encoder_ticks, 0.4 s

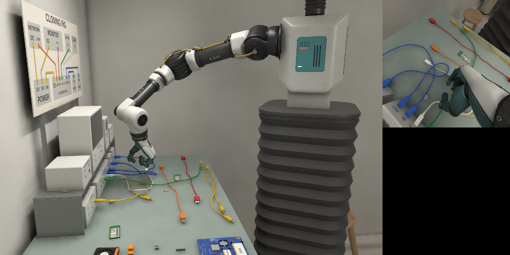R joints -33 78 72 -102 73 36, 167 -619 70, 8 -53 -84, -67 59 -44, 10, tips 17 29 106, 18 64 108, 6 43 74, -10 40 66, -21 39 60. Torso joints 446. Base. Camera 1146 42 470, -90 -39 -21, -40 92 0
1677,2930,2869,886,2877,2457,10,17,29,106,18,64,108,6,43,74,-10,40,66,-21,39,60,446,0,0,2048

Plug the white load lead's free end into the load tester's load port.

1757,2839,2744,728,3143,2277,10,17,29,106,18,64,107,6,43,74,-10,40,66,-21,39,60,446,0,0,2048
